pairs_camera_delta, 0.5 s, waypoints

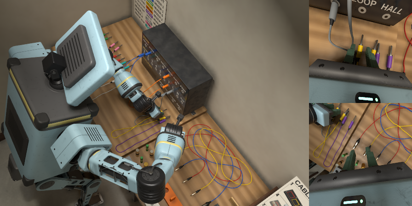R 83 163 1498, 3 19 98, 97 22 -7, 30. L 31 46 1748, 46 20 87, 51 74 -44, 30. Base. Camera 1519, 5 -54 -84

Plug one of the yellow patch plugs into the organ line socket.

R: position x=+0 y=+0 z=+0 | L: position x=+0 y=-7 z=-11 rotation rx=-0.4 ry=-0.5 rz=+0.3 | base forward=+0 left=+0 turn_left=+0.0
